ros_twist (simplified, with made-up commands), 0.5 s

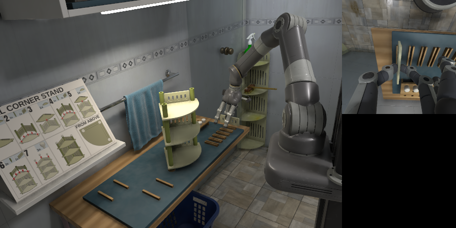R 425 -486 95, 17 -4 -98, 25 97 0, 0, tips 0 -13 175, 30 106 171, 0 10 177, -30 106 170. Base. Camera 100 949 802, 40 -82 -42, -91 -40 -9

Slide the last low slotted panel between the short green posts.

twist: {linear: {x: 0.000, y: 0.001, z: 0.021}, angular: {x: 0.00, y: 0.00, z: 0.00}}
gripper: {position: 0.000}
thumb: {thumb_x: 0.000, thumb_y: 0.000, thumb_z: 0.000}
index: {index_x: 0.000, index_y: -0.009, index_z: 0.005}
middle: {middle_x: 0.000, middle_y: 0.000, middle_z: 0.000}
ring: {ring_x: 0.000, ring_y: -0.016, ring_z: 0.008}
cmd_vel: {linear: {x: 0.000, y: 0.000}, angular: {z: 0.000}}
